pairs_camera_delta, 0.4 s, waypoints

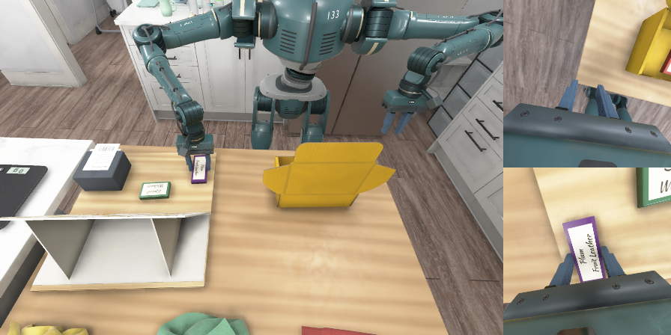R -179 -3 819, -2 73 69, -100 4 -7, 50. L 447 -122 757, -1 74 67, -100 0 -2, 34. Base. Camera 660, 2 -64 -77

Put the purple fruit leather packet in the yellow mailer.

R: position x=+1 y=-21 z=-26 rotation rx=+0.0 ry=+0.0 rz=+0.0 grip=-8 | L: position x=+0 y=+0 z=+0 | base forward=+0 left=+0 turn_left=+0.0
